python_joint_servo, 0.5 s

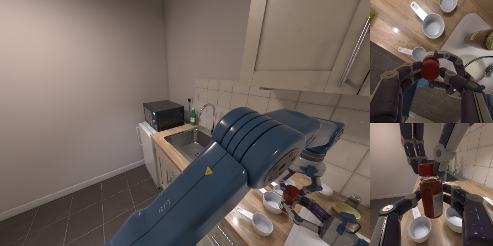R joints 120 -16 80 108 -82 -50, 621 120 184, 9 100 -4, 100 -9 -2, 35, tips 0 -25 145, 12 27 146, -12 27 146. L joints 144 -12 67 10 -75 127, 623 125 240, 0 0 -100, 53 -84 0, 29, tips 0 23 145, 12 -24 146, -12 -23 146. Torso joints 746. Camera 132 77 635, 51 77 -38, 83 -56 -2
right.servo_j([2.097, -0.278, 1.391, 1.890, -1.439, -0.870])
right.gripper.move(0.035)
right.move_thumb(0.000, -0.025, 0.145)
right.move_index(0.012, 0.027, 0.146)
right.move_middle(-0.012, 0.027, 0.146)
left.servo_j([2.506, -0.214, 1.168, 0.173, -1.308, 2.222])
left.gripper.move(0.029)
left.move_thumb(0.000, 0.023, 0.145)
left.move_index(0.012, -0.024, 0.146)
left.move_middle(-0.012, -0.023, 0.146)
torso.move(0.746)

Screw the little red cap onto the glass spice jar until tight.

right.servo_j([2.098, -0.278, 1.391, 1.890, -1.440, -0.869])
right.gripper.move(0.020)
right.move_thumb(0.000, -0.001, 0.134)
right.move_index(0.012, 0.004, 0.139)
right.move_middle(-0.012, 0.008, 0.140)
left.servo_j([2.510, -0.216, 1.179, 0.176, -1.304, 1.123])
left.gripper.move(0.015)
left.move_thumb(0.000, -0.002, 0.134)
left.move_index(0.012, -0.003, 0.139)
left.move_middle(-0.012, -0.003, 0.139)
